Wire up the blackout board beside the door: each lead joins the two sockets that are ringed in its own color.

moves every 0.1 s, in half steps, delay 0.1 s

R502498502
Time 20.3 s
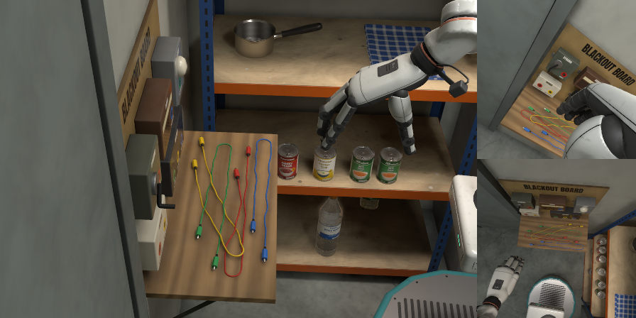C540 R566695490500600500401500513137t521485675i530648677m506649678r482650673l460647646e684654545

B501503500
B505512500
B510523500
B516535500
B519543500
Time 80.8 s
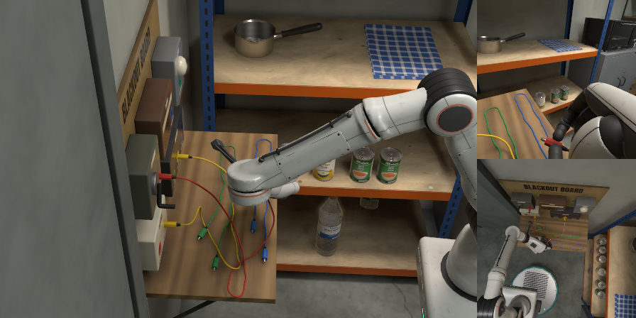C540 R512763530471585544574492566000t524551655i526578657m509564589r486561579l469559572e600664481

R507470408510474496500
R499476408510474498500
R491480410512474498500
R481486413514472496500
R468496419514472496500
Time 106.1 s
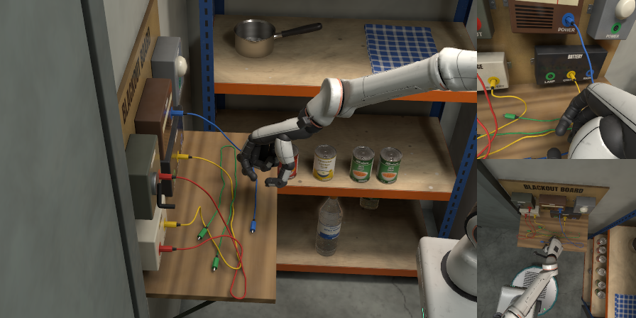C540 R516768533480590461417505555011t524544654i525590657m509562605r486557594l470555585e629655491

R506550490506488504500
R502544490504490504500
R500538490504492504500
R498530492504492504500
R498520494504494504500
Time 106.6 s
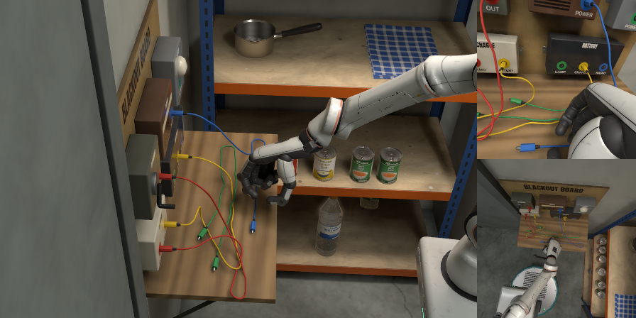C540 R516778531481591463412501547011t524544654i525590657m509562605r486557594l470555585e624657495

R500508496
R502502498
hold
hold
R494506490500498500500
R489516478
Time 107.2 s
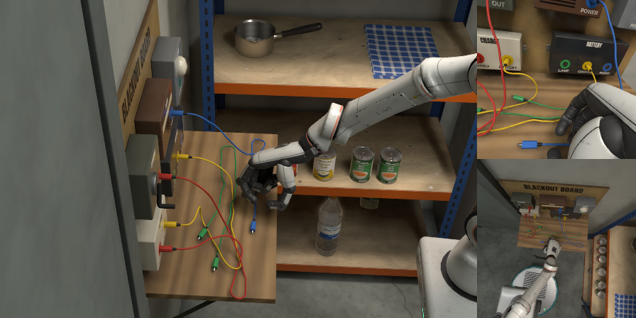C540 R515779530480591464411499547011t524544654i525590657m509562605r486557594l470555585e623657496

R485524470
R485524468
R487522474
R489518478
R494512486
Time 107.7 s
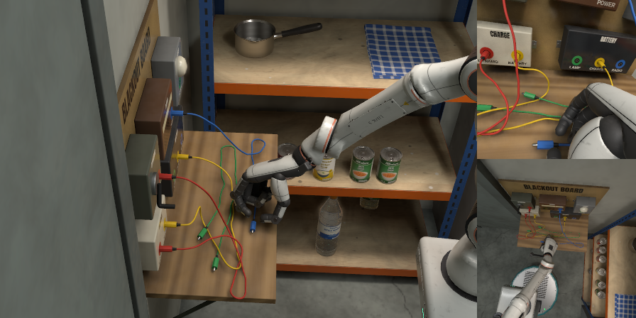C540 R511786522481591464411500546011t524544654i525590657m509562605r486557594l470555585e618658497

R498506492
R500502498
hold
R500498500
hold
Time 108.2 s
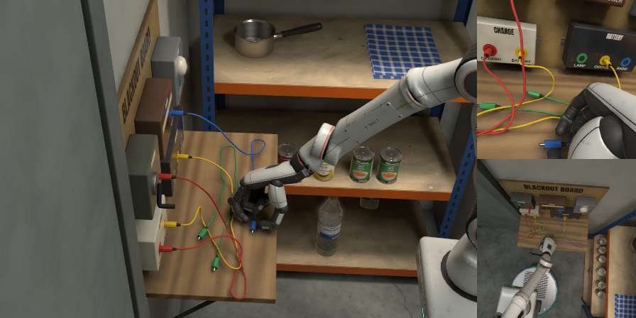C540 R510788521481591464411499546011t524544654i525590657m509562605r486557594l470555585e617658497

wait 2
R502498500t500505500i500495500
R502498500500502500500
Ri500494500
Rt500502500i501494499
Rt500502500i501494499
Rt500502500i501494500
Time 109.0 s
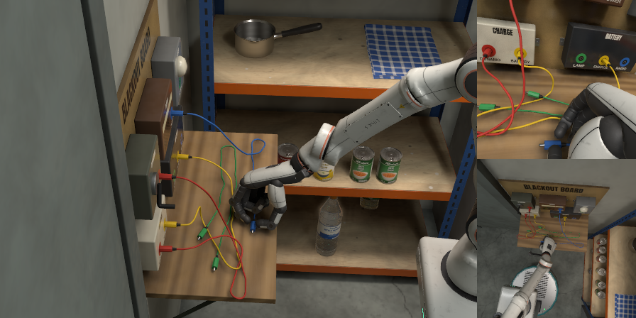C540 R510787521480591464412499547002t524549655i526583657m509562605r486557594l470555585e617658497

R502502500t500503500i500495500
R502506500t500499500i500500499
R502506498t500502499i500498498m500500499r500500498l500501498
R502506498t501504498i501496498m500499495r500500496l501500496
Rr500500496l501501496
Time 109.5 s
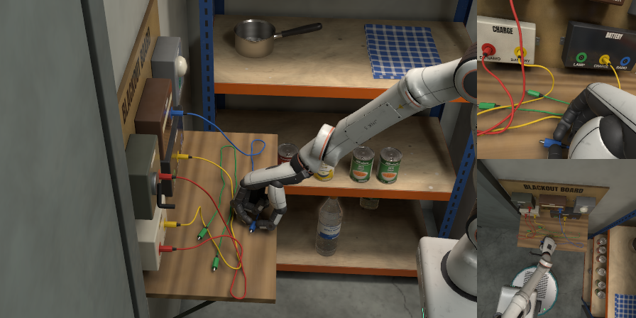C540 R510788521480591464412499547000t524550654i526579656m509562604r486557592l470556583e617659497

Ri501496498m500500495r500500496l501501496
Rt500505498m500500495r500500496l501501496
Rr500500496
Rm500500496r500501496l500501497
Rm500500496r500501496l500501497
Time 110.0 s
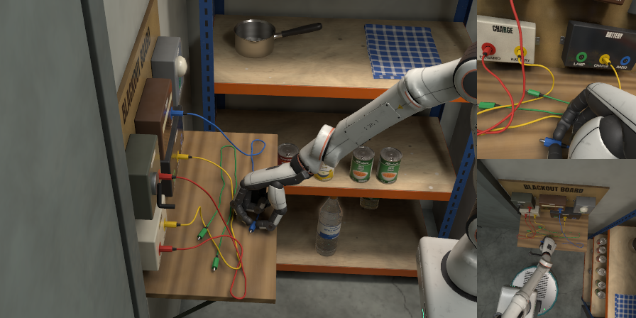C540 R510789521480591464412499547000t525551654i527579656m509561596r486557586l470557577e616659497

R502500500
R502492502m500501496r499501496l500501497
R504480506500502500500
R510470512494508498500
R518466517488514498500m500502498r500502499l500501499
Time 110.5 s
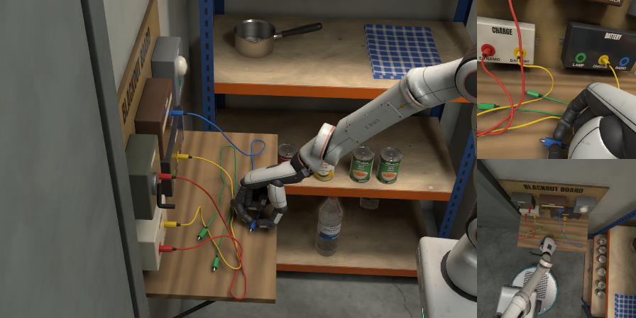C540 R511785522480591463413501549000t525551654i527579656m509562591r486558581l469559573e619658496

R521462523484518498500
R525460527482518495500
R529458535482520493500r499502499
R531460541484522494500
R527460547484522492500
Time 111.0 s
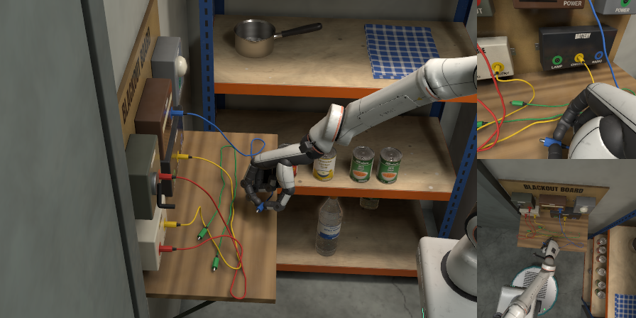C540 R518774530475585453424513564000t525551654i527579656m509564589r485561580l469560573e627656493

R520462553484522492500
R512466560486524492500
R506470564488526490500
R494476566490526490500
R484484566492526490500
